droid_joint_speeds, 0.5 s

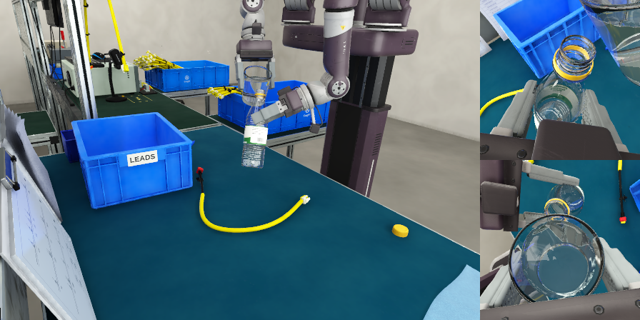R joints -27 50 0 107 60 16 80, 448 72 251, 12 33 -94, 94 -34 -1, 81. L joints 13 54 46 90 -42 -70 -33, 490 141 172, 75 -48 -46, -65 -65 -38, 58. Torso joints 873. Camera 1021 817 425, -53 -75 -40, -83 56 3

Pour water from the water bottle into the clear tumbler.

[-0.02, 0.07, -0.09, -0.02, -0.36, 0.01, 0.37, 0.25, 0.00, 0.00, 0.00, 0.00, 0.00, 0.00, 0.00, 0.53, 0.000]
